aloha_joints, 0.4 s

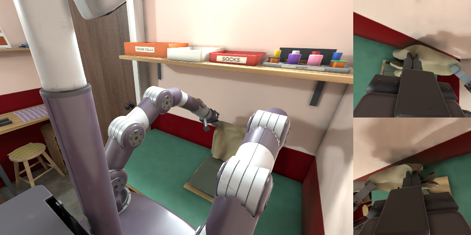R joints 4 32 23 62 49 29 -32, 702 -155 263, 67 32 -67, 1 -91 -42, 5. L joints -7 36 14 69 43 20 -19, 702 57 261, 67 -32 -67, -1 -91 42, 6. Torso joints 683. Base. Camera -144 -219 717, 75 50 -43, 56 -83 1
[-0.125, 0.631, 0.238, 1.198, 0.748, 0.343, -0.330, 0.07, 0.074, 0.551, 0.403, 1.079, 0.864, 0.501, -0.560, 0.06, 0.683, 0.000, 0.000, 0.000]

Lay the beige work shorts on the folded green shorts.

[-0.122, 0.554, 0.348, 1.251, 0.884, 0.325, -0.480, 0.06, 0.083, 0.486, 0.492, 1.141, 0.945, 0.492, -0.666, 0.00, 0.684, 0.000, 0.000, 0.000]
